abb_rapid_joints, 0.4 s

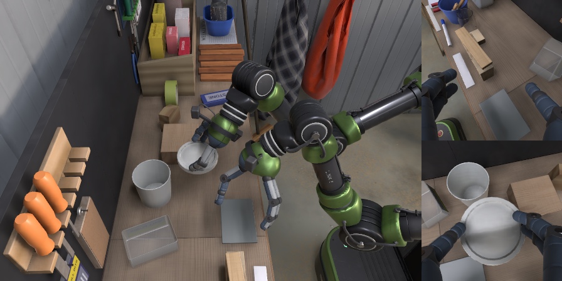R joints -14 59 85 23 -100 113, 773 -51 157, 53 -15 -83, -17 -98 7, 75, tips 0 -47 145, 12 38 147, -12 51 147. L joints -23 49 104 -23 -104 135, 672 122 156, 33 59 -74, 82 -57 -9, 100, tips 0 59 145, 12 -58 147, -12 -58 147. Torso joints 351. Camera 747 500 779, -1 -69 -73, -100 2 -1
T_ROB_R: MoveAbsJ [-13.6,58.6,84.8,22.6,-100.2,112.9], vmax, fine, tool0;
T_ROB_R: g_MoveTo 74.7;
T_ROB_R: Set_thumb [0.0,-47.3,145.4];
T_ROB_R: Set_index [11.5,38.4,146.7];
T_ROB_R: Set_middle [-11.5,50.6,146.5];
T_ROB_L: MoveAbsJ [-22.6,48.6,104.5,-22.9,-104.0,134.7], vmax, fine, tool0;
T_ROB_L: g_MoveTo 100.1;
T_ROB_L: Set_thumb [0.0,59.0,145.5];
T_ROB_L: Set_index [11.5,-58.2,146.7];
T_ROB_L: Set_middle [-11.5,-58.2,146.7];
Set_torso [351.0];

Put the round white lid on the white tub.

T_ROB_R: MoveAbsJ [-14.9,64.2,72.9,21.4,-93.6,111.0], vmax, fine, tool0;
T_ROB_R: g_MoveTo 59.9;
T_ROB_R: Set_thumb [0.0,-39.7,145.4];
T_ROB_R: Set_index [11.5,38.6,146.7];
T_ROB_R: Set_middle [-11.5,40.3,146.6];
T_ROB_L: MoveAbsJ [-22.6,48.6,104.5,-22.9,-104.1,134.7], vmax, fine, tool0;
T_ROB_L: g_MoveTo 100.4;
T_ROB_L: Set_thumb [0.0,58.6,145.4];
T_ROB_L: Set_index [11.5,-58.3,146.7];
T_ROB_L: Set_middle [-11.5,-58.3,146.7];
